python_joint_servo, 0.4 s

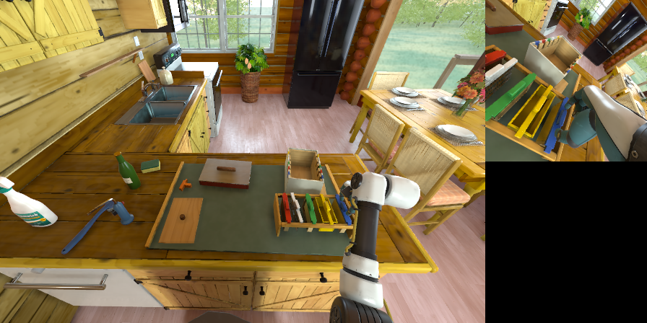R joints 32 -3 91 8 -87 -15, 583 -180 962, 0 0 -100, 95 30 0, 29, tips 15 17 124, 15 77 125, 6 43 74, -10 40 66, -22 39 60. Torso joints 406. Base. Head 19 40. Camera 77 25 1518, 72 25 -65, 33 -94 -1
arm.servo_j([0.552, -0.051, 1.596, 0.131, -1.516, -0.260])
arm.gripper.move(0.029)
arm.move_thumb(0.015, 0.017, 0.124)
arm.move_index(0.015, 0.077, 0.125)
arm.move_middle(0.006, 0.043, 0.074)
arm.move_ring(-0.010, 0.040, 0.066)
arm.move_little(-0.022, 0.039, 0.060)
torso.move(0.406)
base.move(0.000, 0.000, 0.000)
head.move(0.336, 0.699)

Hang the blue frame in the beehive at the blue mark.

arm.servo_j([0.548, -0.051, 1.590, 0.131, -1.505, -0.261])
arm.move_middle(0.006, 0.043, 0.075)
arm.move_ring(-0.010, 0.040, 0.067)
arm.move_little(-0.021, 0.039, 0.060)
